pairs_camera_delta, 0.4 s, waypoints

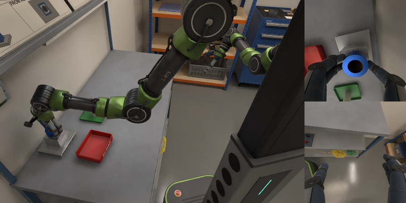R 361 -261 1324, -54 39 74, 16 -82 54, 126, tips 0 -75 146, 12 74 147, -12 74 147. L -457 131 890, 0 75 66, -87 -32 37, 47, tips 0 34 145, 12 -30 146, -12 -30 146. Base. Camera 796, 2 -75 -66

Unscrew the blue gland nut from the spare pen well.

R: position x=+1 y=+0 z=+0 rotation rx=+0.1 ry=-0.1 rz=+0.1 | L: position x=+0 y=-3 z=-3 rotation rx=+0.2 ry=-10.6 rz=-7.9 grip=-15 thumb thumb_x=+0 thumb_y=-26 thumb_z=-8 index index_x=+0 index_y=+20 index_z=-5 middle middle_x=+0 middle_y=+20 middle_z=-5 | base forward=+0 left=+0 turn_left=+0.0
